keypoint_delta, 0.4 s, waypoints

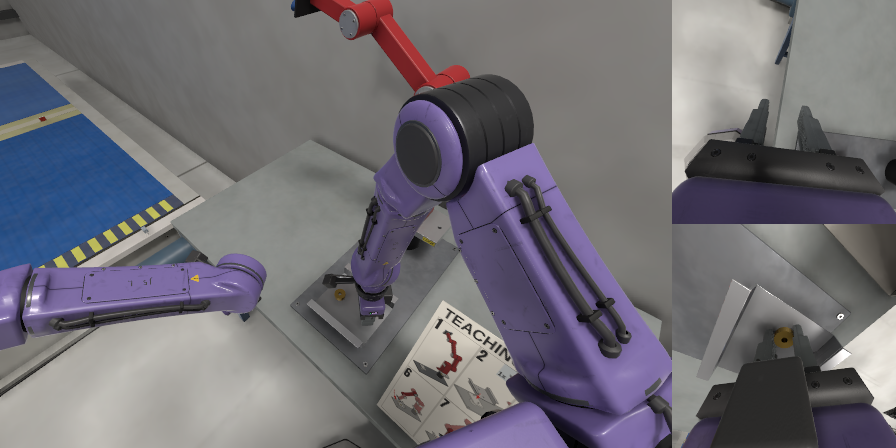R 74 677 318, 0 100 0, 5 0 -100, 27. L -212 581 328, -28 86 43, 65 -16 74, 42. Base. Head -18 48. Camera 747, 0 74 67, 100 0 0

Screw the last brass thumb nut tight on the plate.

R500500498518500465482500535 L500500499501500501500500502 B500500500 E501500
